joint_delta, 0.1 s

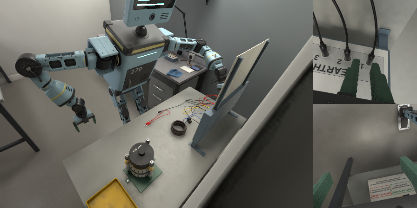R joints 85 108 -147 130 -164 32 -118, 31 -448 717, -1 2 -100, 0 100 2, 110. L joints 105 69 -102 89 72 -40 28, 599 466 893, 56 -3 -83, 5 100 -1, 19. Torso joints 447. Base. Camera 813 -608 1563, -50 56 -66, 70 71 9

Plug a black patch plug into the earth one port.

R500499501500501500500500 L535558523616520447453503 B500500500
